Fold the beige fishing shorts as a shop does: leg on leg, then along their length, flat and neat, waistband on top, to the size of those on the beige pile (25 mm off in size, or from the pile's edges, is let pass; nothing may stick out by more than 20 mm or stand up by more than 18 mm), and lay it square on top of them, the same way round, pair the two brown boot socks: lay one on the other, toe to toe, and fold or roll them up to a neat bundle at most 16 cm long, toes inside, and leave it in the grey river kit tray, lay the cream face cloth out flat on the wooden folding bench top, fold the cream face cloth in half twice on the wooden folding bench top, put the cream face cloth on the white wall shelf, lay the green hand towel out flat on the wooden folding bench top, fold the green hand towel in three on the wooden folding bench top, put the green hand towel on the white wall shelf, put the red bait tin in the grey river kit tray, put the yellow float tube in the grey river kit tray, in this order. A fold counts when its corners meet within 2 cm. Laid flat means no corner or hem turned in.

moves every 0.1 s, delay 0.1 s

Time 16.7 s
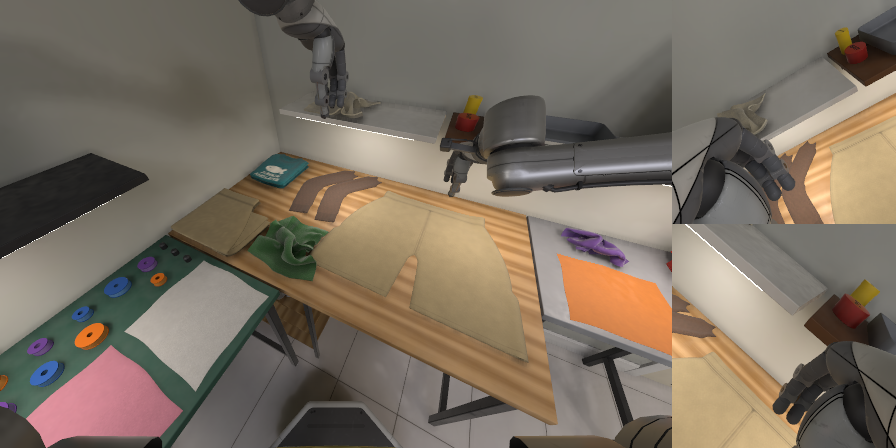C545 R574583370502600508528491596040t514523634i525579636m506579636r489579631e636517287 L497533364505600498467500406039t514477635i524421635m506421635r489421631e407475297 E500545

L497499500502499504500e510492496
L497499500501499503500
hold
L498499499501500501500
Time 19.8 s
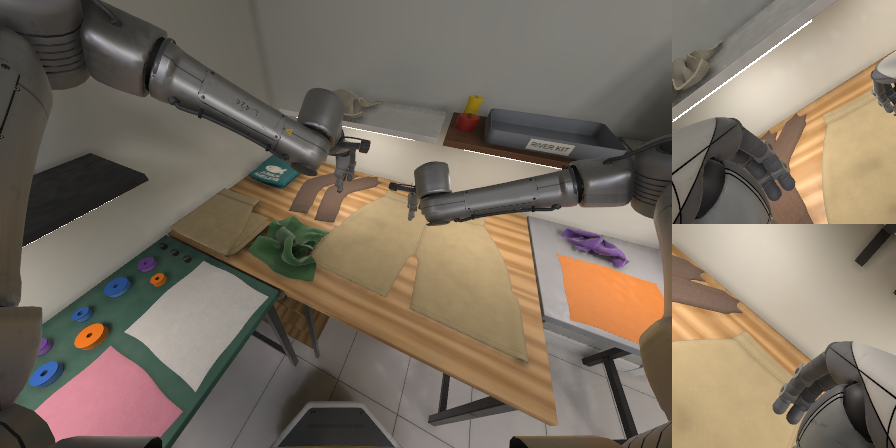C545 R563624390502600504535495594040t514523634i525579636m506579636r489579631e619539312 L506589381500600499468499405039t514477635i524421635m506421635r489421631e423499321 E500545

R498501500 L499502499
hold
hold
hold
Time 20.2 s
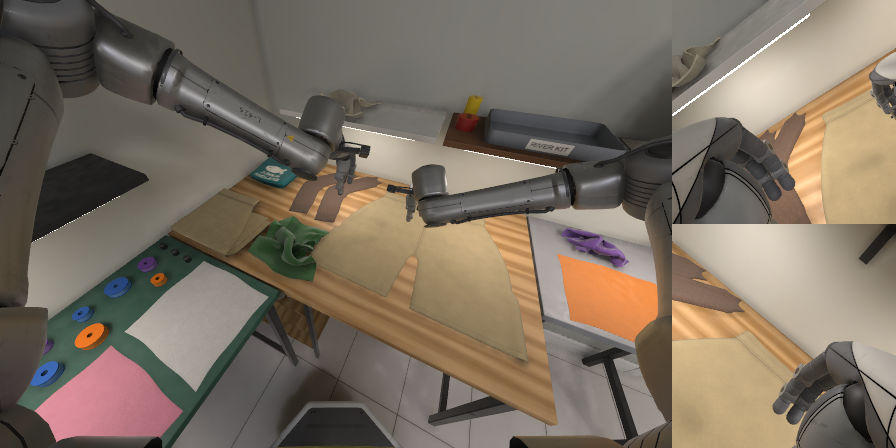C545 R562626391502600505535495594040t514523634i525579636m506579636r489579631e618541313 L506591382500600500468500405039t514477635i524421635m506421635r489421631e423502323 E500545

hold
hold
R498498499
hold
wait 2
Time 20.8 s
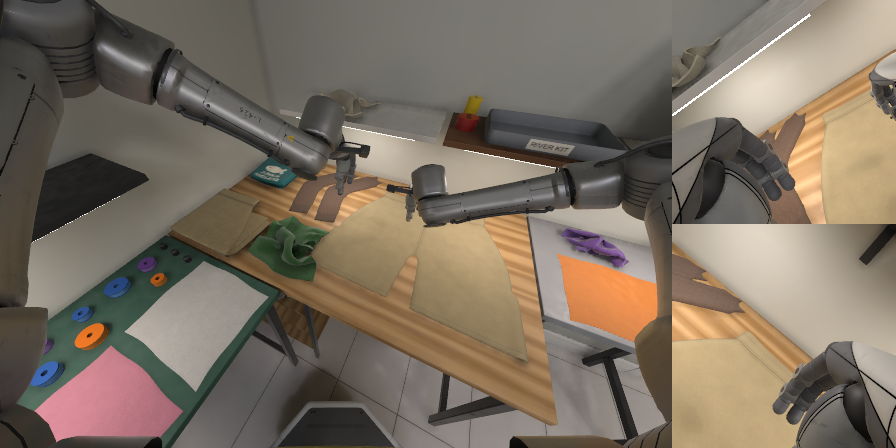C545 R562625391502600505535495594040t514523634i525579636m506579636r489579631e618541313 L506591382500600500468500405039t514477635i524421635m506421635r489421631e423502323 E500545

R497502506500501500500 L495508498500501500500
R494505513 L491518497
R490509522499501501500e480507515 L487530496500502500500
R489511528498501501500 L484536495500503500500
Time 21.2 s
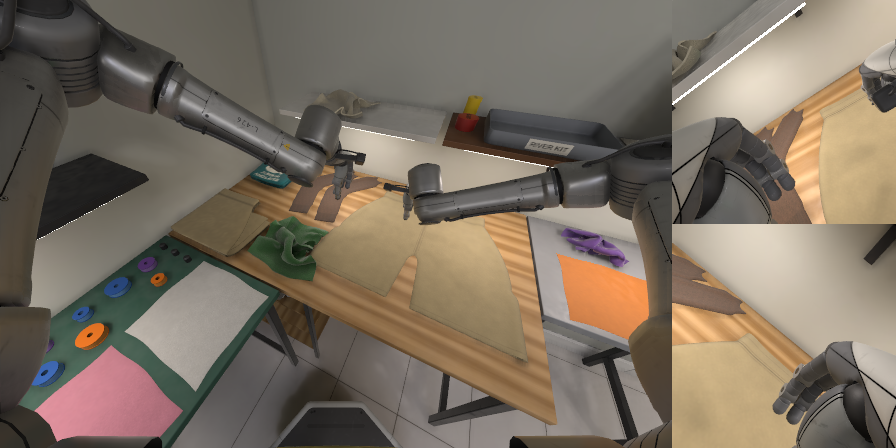C545 R560627395501600504536495593040t514523634i525579636m506579636r489579631e616542315 L504596381500600500467500406039t514477635i524421635m506421635r489421631e421505324 E500545

R488510530499502500500 L483539494500504499500e485531508
R489510529499502500500 L485537494500504499500
R489510528 L487535493500504500500
R489509527500501501500 L488534493500504500500
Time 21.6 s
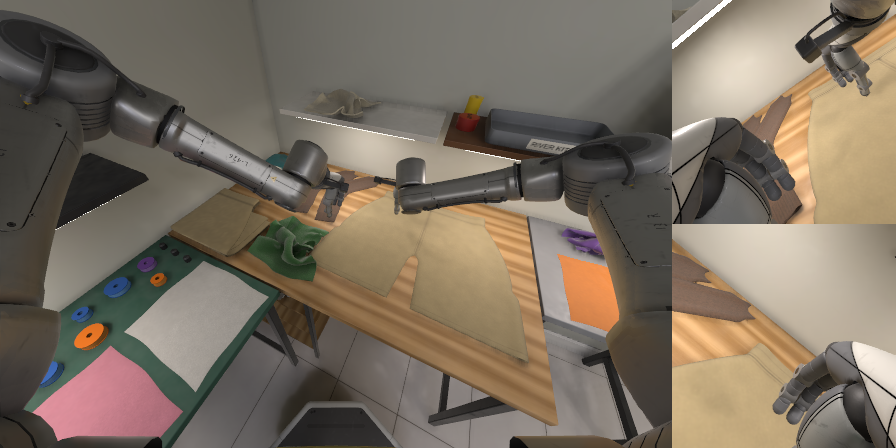C545 R556632408501600501538499593040t514523634i525579636m506579636r489579631e605546322 L498612379500600500462500408039t514477635i524421635m506421635r489421631e415516326 E500545

R489509527500502501500 L489532494500504500500
R489509527500502500500e466514514 L490530494500503499500e492526503
R489508528500502500500 L492529493500503499500
R488506529 L493528492500503500500
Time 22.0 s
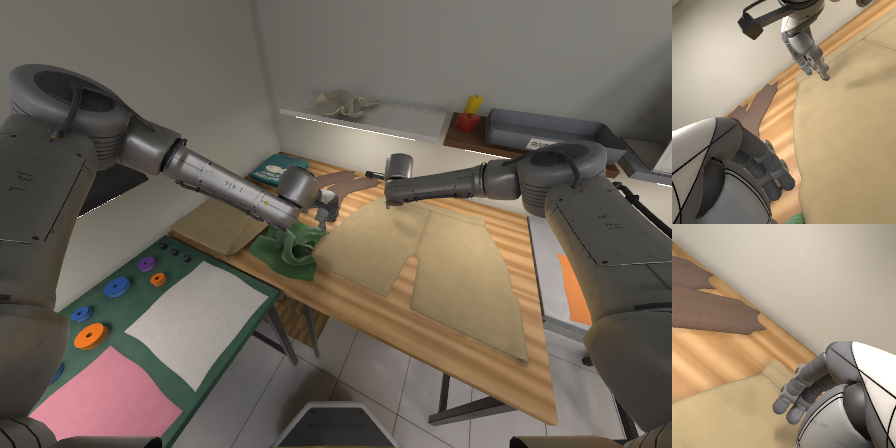C545 R551637420500600499540501592040t514523634i525579636m506579636r489579631e593551328 L493626377500600500457500410039t514477635i524421635m506421635r489421631e410528328 E500545

R488506528501502500500 L493526493500503500500
R489506525 L494524494500503500500
R493506517501502499500 L496521495
R496506508 L499518496500501500500
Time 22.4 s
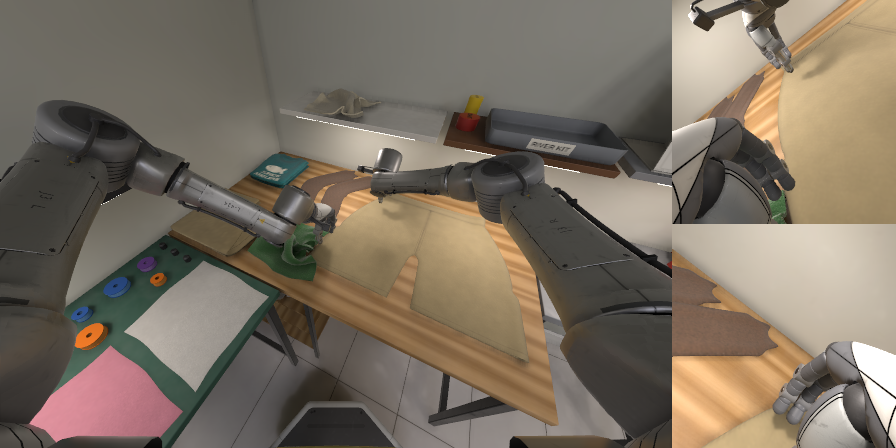C545 R547640431499600499542501591040t514523634i525579636m506579636r489579631e578558332 L491637374500600500453500412039t514477635i524421635m506421635r489421631e407538328 E500545

R499507502 L500515498
R501508499 L500513499e503511502
R501507498 L500509499
R500504498 L500505499
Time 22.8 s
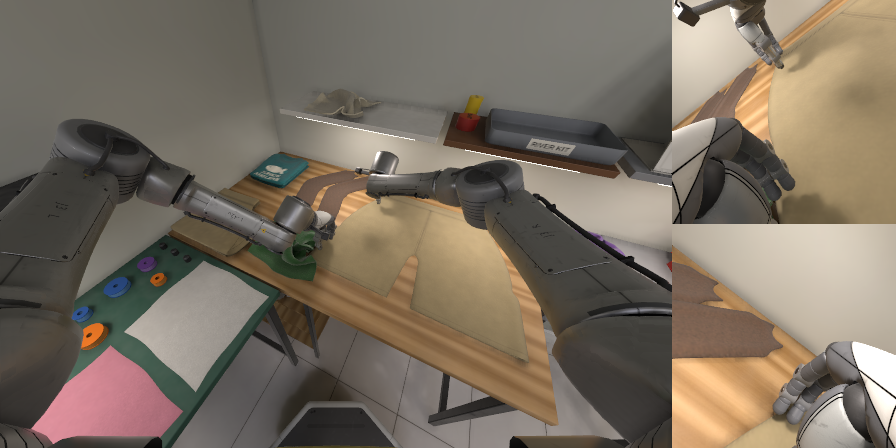C545 R546643433500600499543501590040t514523634i525579636m506579636r489579631e572563332 L491644374500600500453500412039t514477635i524421635m506421635r489421631e407544328 E500545

R500502498 L500502499
hold
hold
hold
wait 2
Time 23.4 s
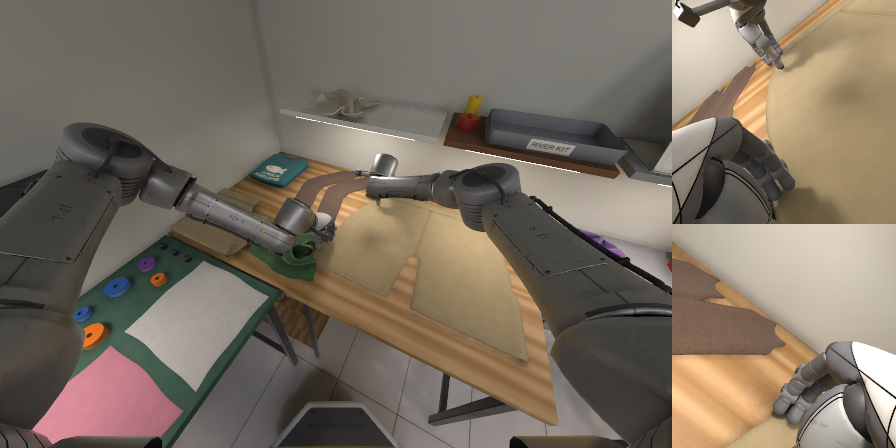C545 R546645433500600500543500590040t514523634i525579636m506579636r489579631e572564332 L491645374500600500453500412039t514477635i524421635m506421635r489421631e407545328 E500545

R501498497 L501499499
hold
hold
hold
R500500498 L500501499
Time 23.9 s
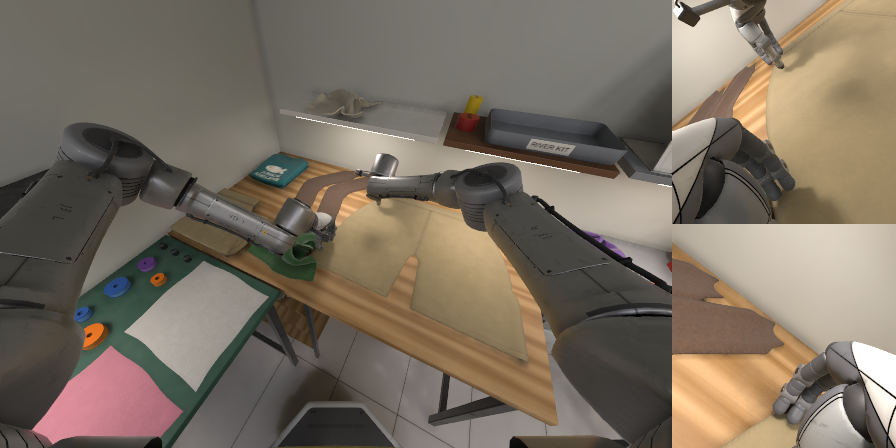C545 R546644433500600500543500590040t514523634i525579636m506579636r489579631e572564332 L491645374500600500453500412039t514477635i524421635m506421635r489421631e408545329 E500545

R500501498 L500502499
R500502498 L500503499
R500502498 L500502499
hold
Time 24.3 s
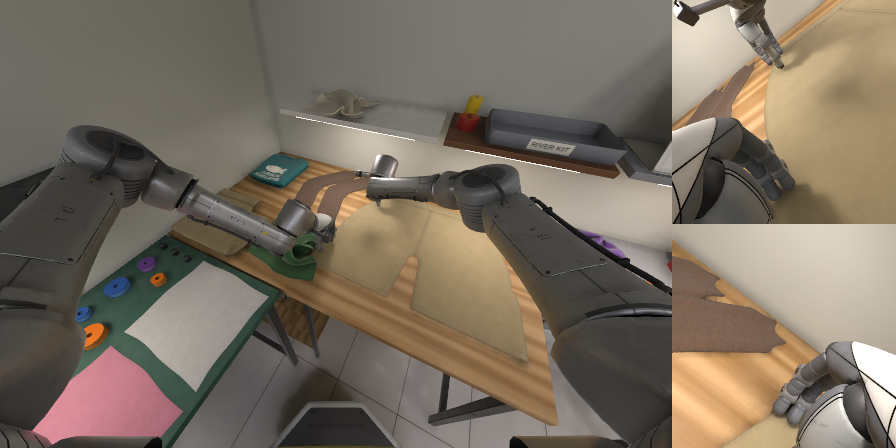C545 R546646433500600500543500590040t514523634i525579636m506579636r489579631e572564332 L491646374500600500453499412039t514477635i524421635m506421635r489421631e408546329 E500545

R501499498
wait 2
R500501498 L500501499
R500502498 L500503499
hold
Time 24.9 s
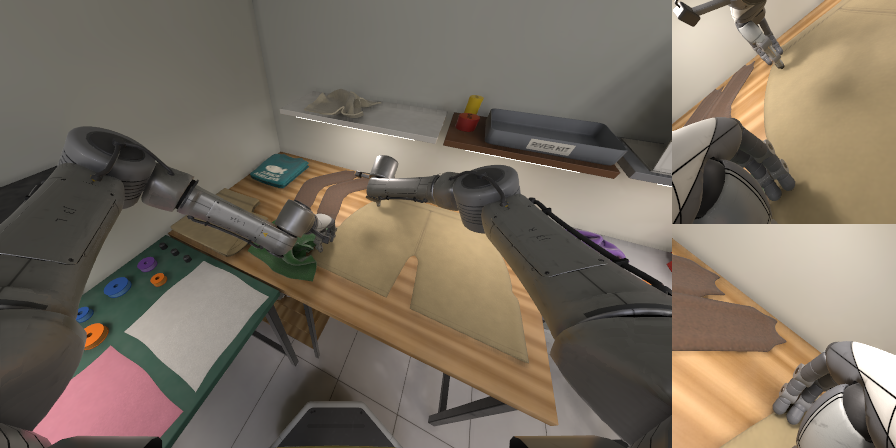C545 R546646433500600500543500590040t514523634i525579636m506579636r489579631e572565332 L491646374500600500453500412039t514477635i524421635m506421635r489421631e408547329 E500545

R500500498 L500501499
Li501500500
Lt500500499
hold
R500501498 L500502499
Lm500499501
R500501498 L500502499
Rt500501501
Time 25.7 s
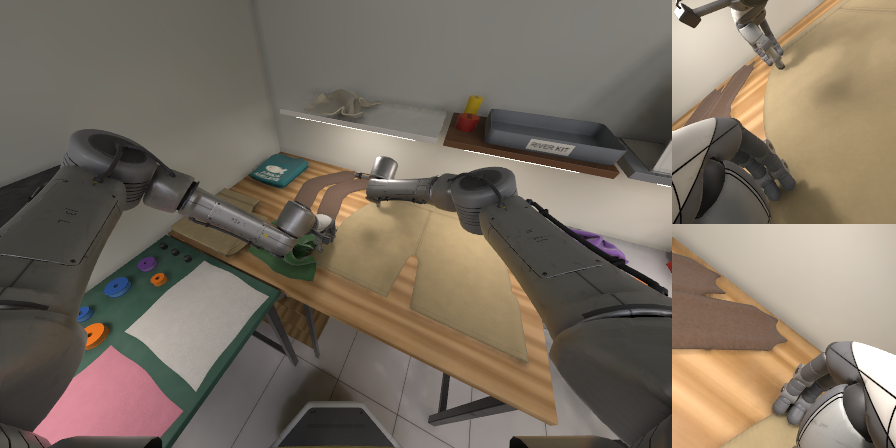C545 R546647433500600500543500590040t514522634i525579636m506579635r489579631e571566332 L491647374500600500453500412039t514478634i525422635m506422635r489421631e408548329 E500545

hold
Li500499501m500498501
Rt500503500i500498500m500498500r500498500 Li500501501m500501501r500502500
Rt501506500i500495500m500495500r500495500 Lt501496500i500504500m500505500r500505500
Rt501507500i500495500r500495500 Li500506500m500505500
Ri500494500m500495500r500495500 Li500506500m500506500r500505500
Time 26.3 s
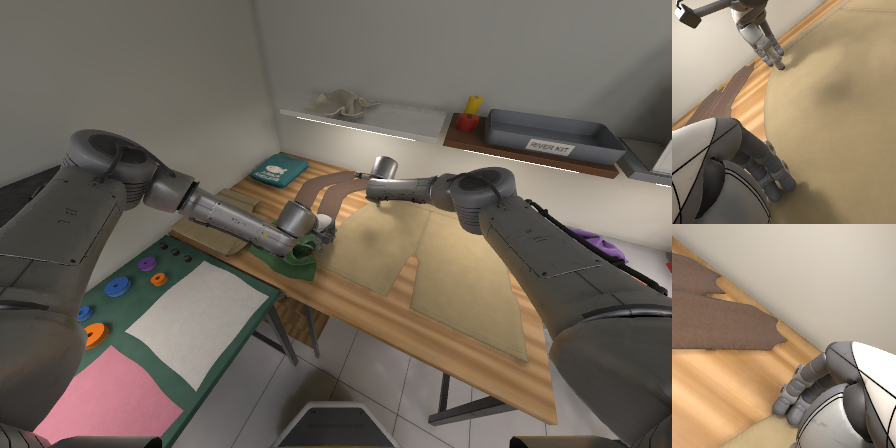C545 R546647433500600500543500590038t514524635i525577636m506577635r489577631e571566332 L491647375500600500453500412037t514477634i525423636m506424636r489423631e408548329 E500545

Rt501504499i500494500m500495500r500495500 Lt500497501i500506500m500505500r500505500
Ri500494500m500495500r500495500 Li500507500m500506500r500505500
Ri500494500m500495500r500495500 Lt501496500i500507499m500506499r500505500
Ri500494500m500495500r500495500 Lt501494500i500508500m500506500r500505500
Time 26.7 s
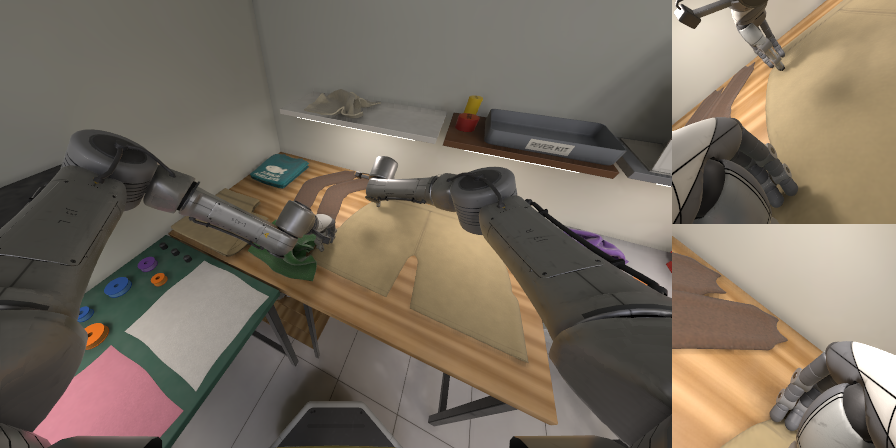C545 R546647433500600499543501590030t514525635i525570636m506571635r489570631e571566332 L491647375500600500453500412028t515473634i525428636m506430636r489430631e408548329 E500545

Rt500503500i500494500m500495500r500495500 Lt501494500i500503499m500505500r500505500
Ri500494500m500495500r500495500 Lt501495500m500505500r500505500
Ri500494500m500495500r500495500 Lt501495500m500506500r500505500
Ri500493499m500495500r500495500 Lt501494500m500506500r500505500
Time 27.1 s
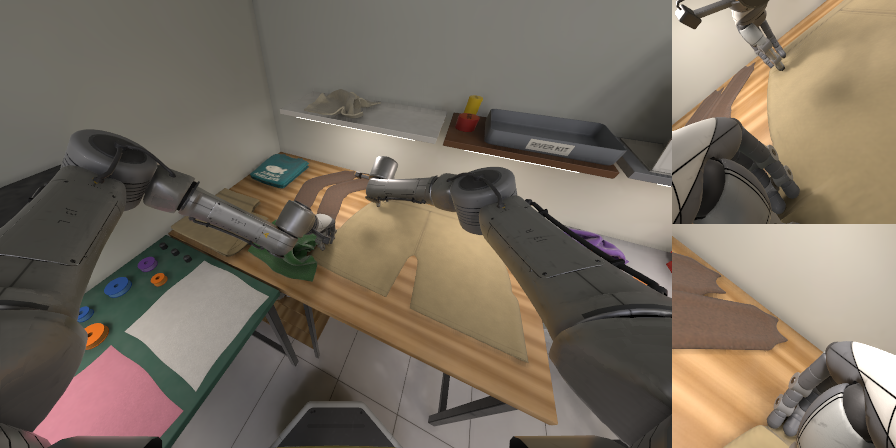C545 R546647433500600500543500590023t514525635i525562636m506565635r489564631e571566332 L491647375500600500453500412018t516468635i526430636m506436636r489436631e408548329 E500545

Ri500493499m500495500r500495500 Lt501494500m500506500r500505500
Ri500494499m500495500r500495500 Lt501494500m500506500r500505500
Ri500495500m500495500r500495500 Lt501494500m500501499r500505500
Rm500495500r500494500 Lt501494500r500505500
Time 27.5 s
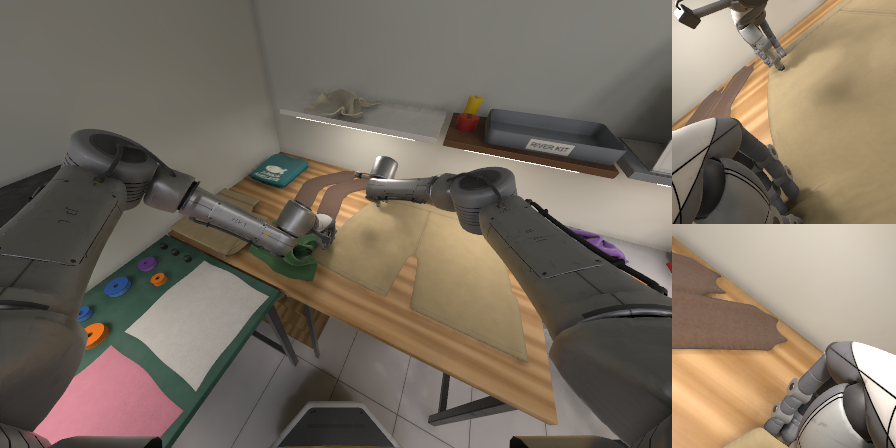C545 R546647433500600500543500590016t514525635i525555635m506559635r489558632e571566332 L491647375500600500453500412010t516462635i525431635m507441636r489442631e408548329 E500545

Rm500495500r500495500 Lt501493499r500505500
Rm500495499 Lt501492499
Rt502515497i499496498m500498498
Rt504532490i496488494m500494496 L499503499500500500500t501494500
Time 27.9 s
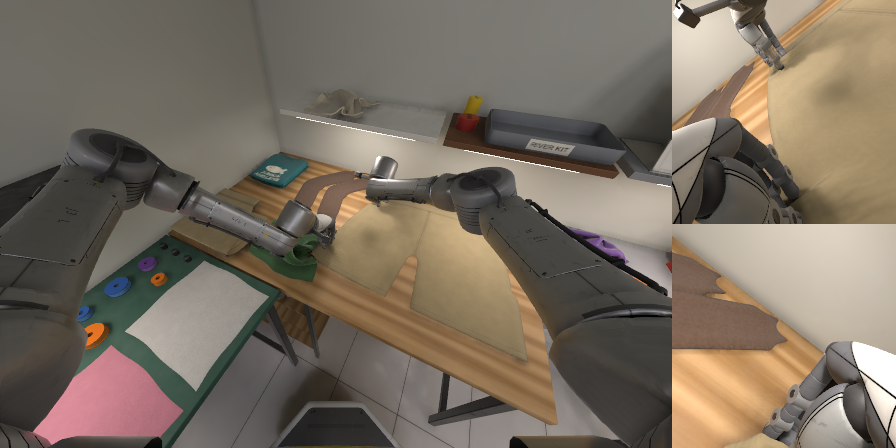C545 R546647433500600500543500590010t514525635i524550634m506553635r489552632e571566332 L491647375500600500453500412005t517457635i525431635m507440636r489448632e408548329 E500545

Rt506546481i494481490m499491495 Lt502482493i498510497m499506497r500494500
Rt506544479i494483490m499490495 Lt504466483i497519493m499511495
Rt506544479i493485491 Lt506457473i497524490m499516493r500496500
Rt506544478i494482489m500492495 Lt506459474m499516493
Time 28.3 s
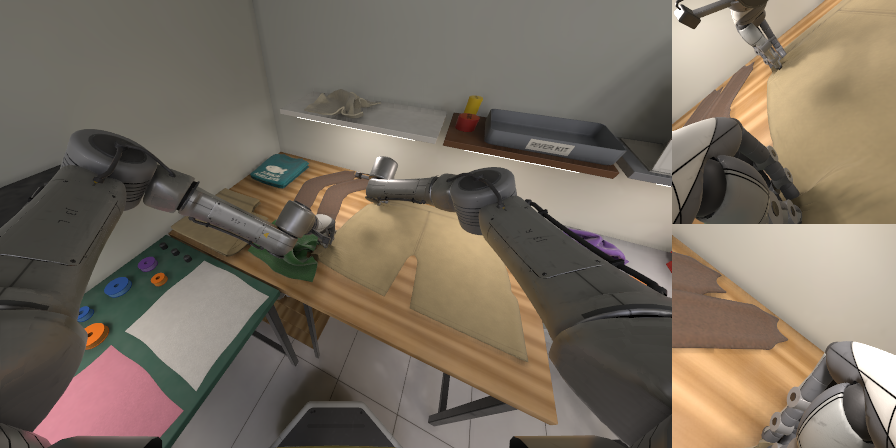C545 R546647433500600499543501590000t516534634i524546633m505549632r489551632e571566332 L491647374500600500452500412000t518452634i524435634m506439635r489444632e408548329 E500545

Rt506542479i493479488m500491496 Lt506460475
Rt505540479 Lt506460475
Rt505539479 Lt506460475
Rt505540479m499489494 Lt506460475
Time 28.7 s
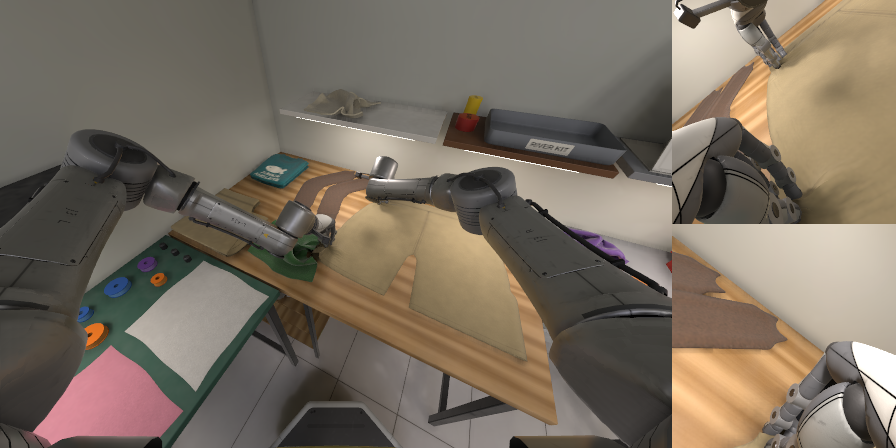C545 R546647433500600500543501590000t517539633i525551635m506550633r489551632e571566332 L491647374500600500452500412000t518451634i527437634m505440635r489443632e408548329 E500545

Rt505540479 Lt506460475
Rt505540479 Lt506460475
Rt505540478m499489494 Lt506460475
Rt505540478 Lt506460475
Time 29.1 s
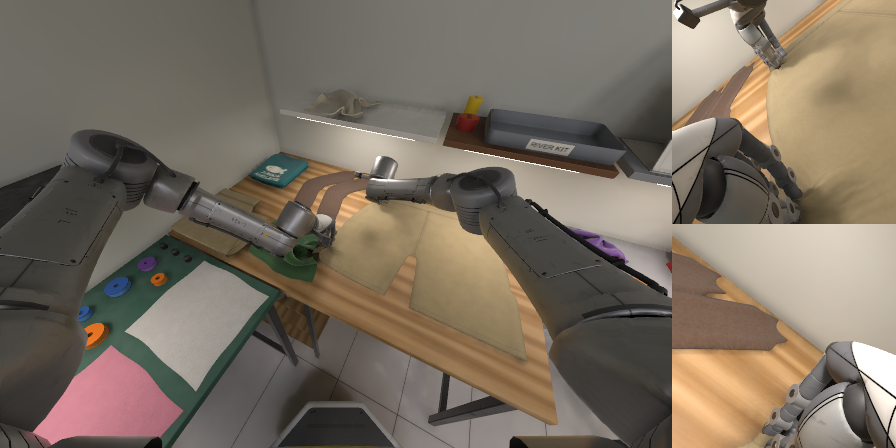C545 R546647433500600499543500590000t517539633i525550634m506549634r489551632e571566332 L491647374500600500452500412000t518451634i527437634m505440635r489443632e408548329 E500545

Rt505541478 Lt506460475
Rt506541478 Lt506460475
Rt505541478 Lt506460475
Rt505541478 Lt506460475
Rt505541478 Lt506460475
Rt505541478 Lt506460475
Rt505541478 Lt506460475
Rt505541478 Lt506460475
Rt506541478 Lt506460475
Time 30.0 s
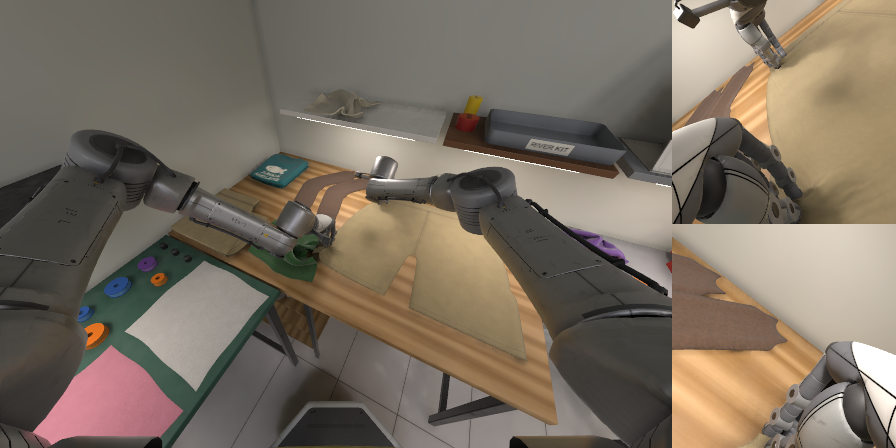C545 R546647433500600500543500590000t517538633i525550634m507550634r489551632e571566332 L491647375500600500452500412000t518451634i527437634m505440635r489443632e408548329 E500545

Rt506541478 Lt506460475
Rt506541478 Lt506460475
Rt506541478 Lt506460475
R500501498t506541478 L499501499t506460475
R501499498501500500500t506541478 L500498499t506460475
R501496497502500499500t506541478 L501493498t506460475
R502491497504501499500t506541478e505493501 L503488497t506460475
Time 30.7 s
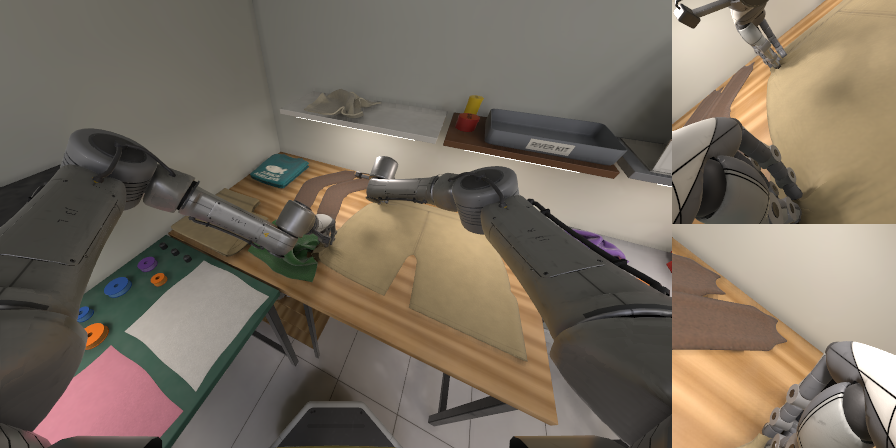C545 R546646433500600500543500590000t517539633i525550634m507550634r489551632e572566332 L491646374500600500453500412000t518451634i527437634m505440636r489443632e408548329 E500545

R503488496504501498500t506541478 L505484496t506460475
R504487495504500498500t506541478 L506483495t506460475
R505489495504500498500t506541478 L507485494t506460475
R506490495505500498500t506541478 L508486494t506460475e507489502
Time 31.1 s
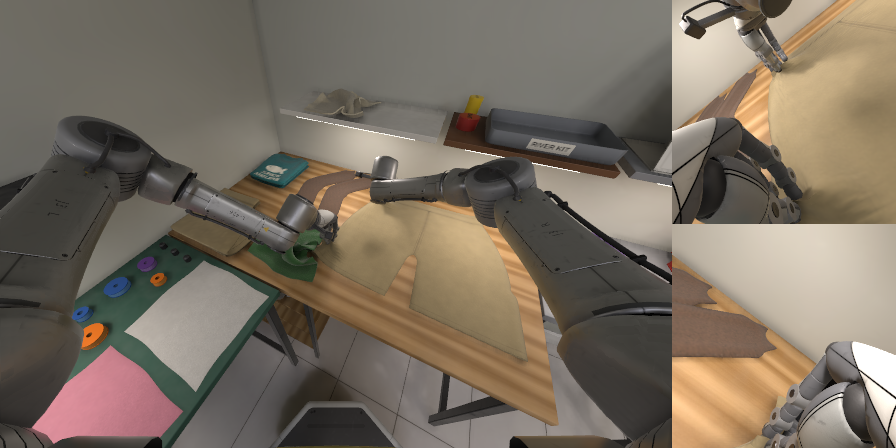C545 R548642432503600506543493590000t517539633i525550634m507550634r489551632e576561332 L493640373500600500453500412000t518451634i527437634m505440636r489443632e408543329 E500545

R506491495505500498500t506541478 L509487494t506460475e508488502
R508491494504500498500t506541478 L511487493t506460475e511489503
R508493494504500498500t506541478 L511488493t506460475
R507493495504500499500t506541478 L509490494t506460475
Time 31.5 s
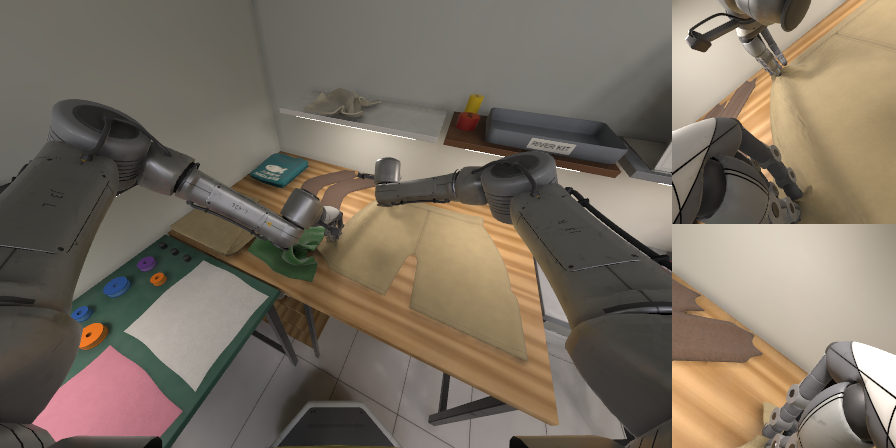C545 R550639430506599513543486589000t517539633i525550634m507550634r489551632e582559331 L498635370500600500453500412000t518451634i527437634m505440636r489443632e411538329 E500545

R504498495502500499500t506541478 L505495495t506460475
Rt506541478 L502497498t506460475
Rt506541478 Lt506460475
R500498499t506541478 Lt506460475
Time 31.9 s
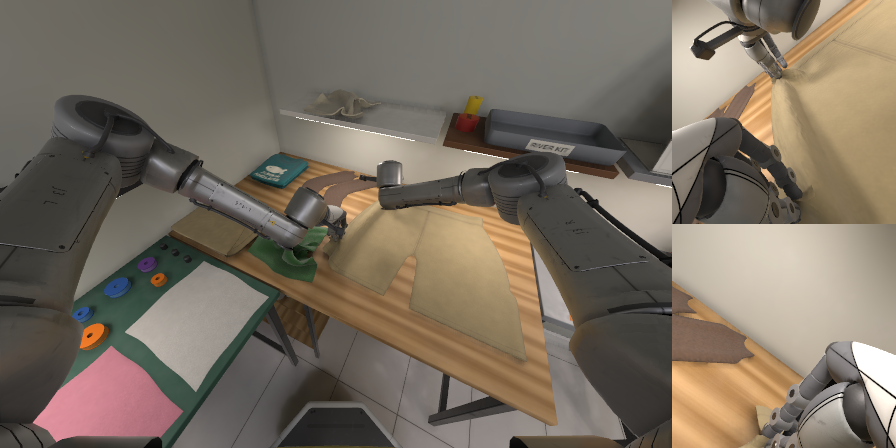C545 R552638430507599516543483589000t517539633i525550634m507550634r489551632e585558330 L500633369500600500453500412000t518451634i527437634m505440636r489443632e413537330 E500545

Rt506541478 Lt506460475
Rt506541478 Lt506460475
Rt506541478 L500499498t506460475
R502497498502500500500t506541478 L503495497t506460475
R504493496503500500500t506541478 L506490496500501500500t506460475
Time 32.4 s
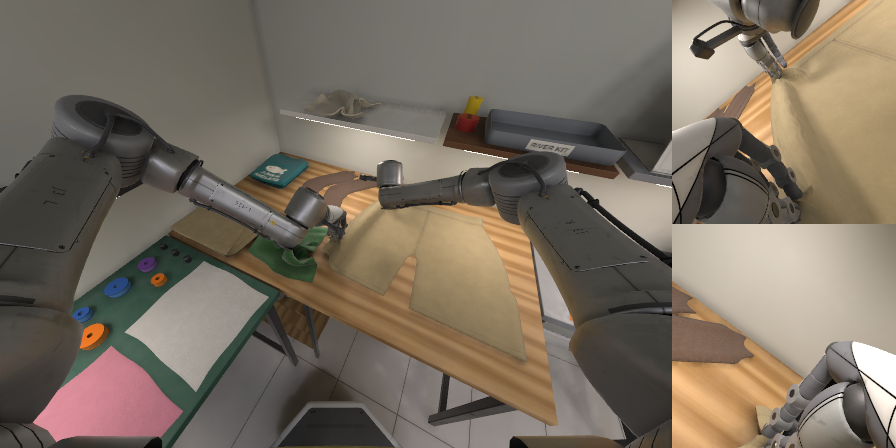C545 R552638429507599515543483589000t517539633i525550634m507550634r489551632e585558330 L500633369500600500453500412000t518451634i527437634m505440636r489443632e413537330 E500545

R508489493505500501500t506541478 L510483493501501501500t506460475
R511487492506499501500t506541478 L514478491501502501500t506460475
R513486491507499501500t506541478 L517477490501502502500t506460475e516479501
R514487491507499501500t506541478 L517477490t505460475e519479501
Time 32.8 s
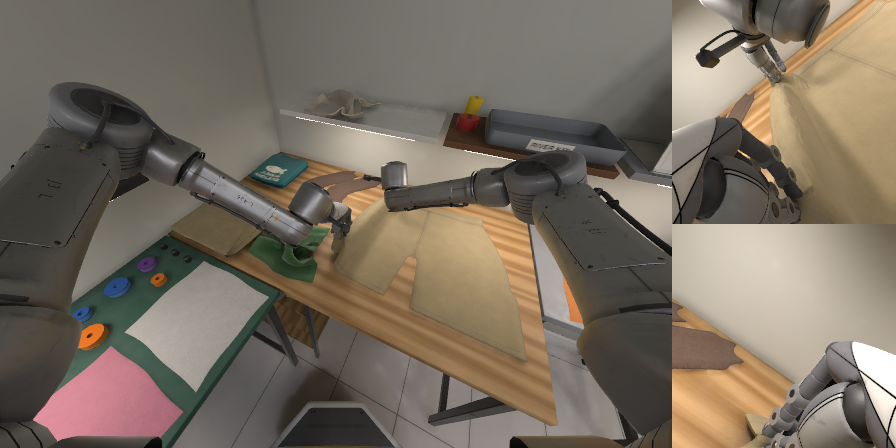C545 R555634428506597522542477588000t517539633i525550634m507550634r489551632e592556328 L504627367499600501451500413000t518451634i527437634m505440636r489443632e415532330 E500545

R514488491507499501500t506541478 L517478489500501502500t506460475e517479500
R514488491507500501500t506541478 L517479489501502501500t506460475e518482500
R514489490507500501500t506541478 L518482488501502501500t505460475e518485500
R514489490507499501500t506541478 L518483488501502501500t505460475
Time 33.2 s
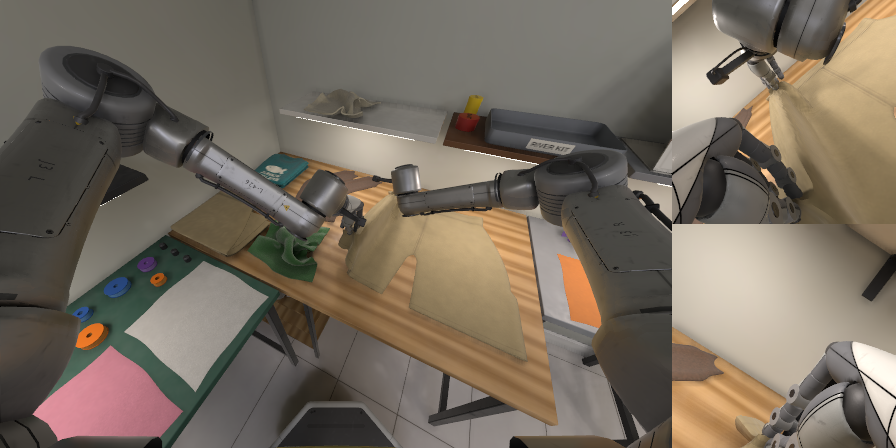C545 R560628425505595532542469585000t517539633i525550634m507550634r489551632e602554324 L511618363497600502449500414000t518451634i527437634m505440636r489443632e422523330 E500545

R515491490506499501500t506541478 L519485488501502502500t505460475
R516491490505500501500t506541478e515499492 L520486488501502502500t505460475
R516492490504500501500t506541478e514498492 L521487487501503502500t505460475
R515491491504499501500t506541478e515498490 L521487487501503502500t505460475
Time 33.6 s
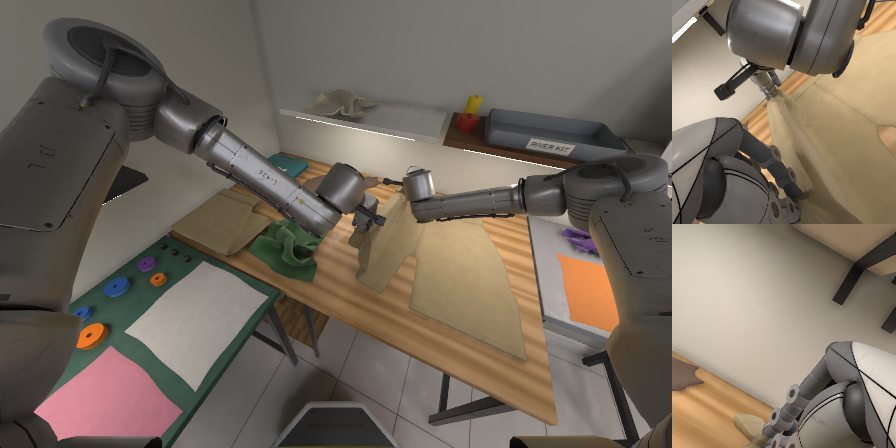C545 R567624421503591540542462583000t517539633i525550634m507550634r489551632e610552319 L519612359495600503447500415000t518450634i527437634m505440636r489443632e430517330 E500545

R516492490504499501500t506541478e515500490 L521488486501503502500t505460475
R517492490504500501500t506541478e514499490 L521489486501504501500t505460475
R517493490504500501500t506541478 L522490486501504501500t505460475
R517493490504500501500t506541478 L523490486501503502500t505461475
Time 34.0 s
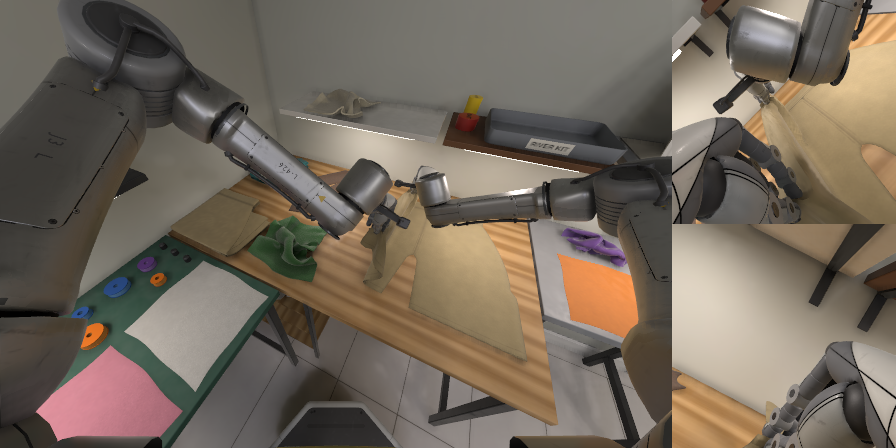C545 R573621418501589545542458581000t517539633i525550634m507550634r489551632e617551314 L528607354492600505443500418000t518450634i527437634m505440636r489443632e439512329 E500545

R517495489504499501500t506541478 L524491485502503502500t505461475
R517494489504499501500t506541478 L524492485502503502500t505461475e527493495
R515496490503500501500t506541478 L520494487501503501500t505461475e523494495
R512497493502500501500t506541478 L515496489t505461475
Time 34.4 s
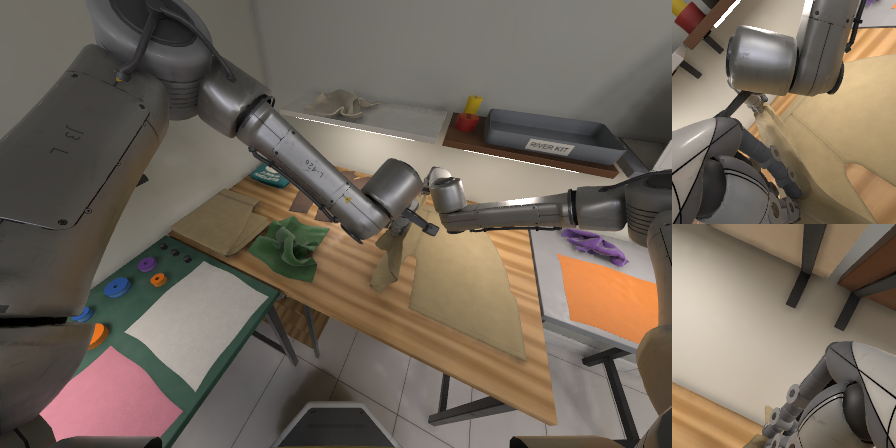C545 R581618413499586551542454578000t517539633i525550634m507550634r489551632e626550307 L540604348489599508439500421000t519450633i527437634m505440636r489443632e452508327 E500545

R505498496t506541478 L508497494500501500500t505461475
Rt506541478 Lt505461476
Rt506541478 Lt505461476
R500499500t506541478 Lt505461476
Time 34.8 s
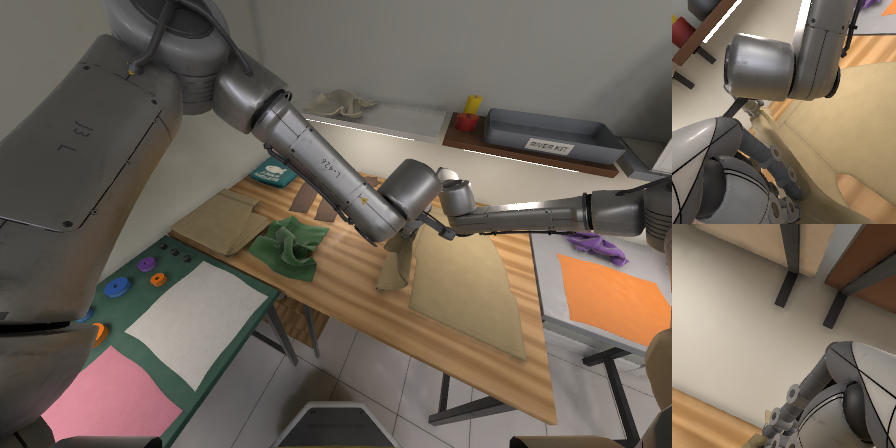C545 R583618412498586552542454578000t517539633i525550634m507550634r489551632e627550305 L543603346489599508438499421000t519450633i527437634m505440636r489443632e455508326 E500545

Rt506541478 Lt505461476
Rt506541478 Lt505461476
Rt506541478 Lt505461476
R498499500t506541478 L498499499t505461476
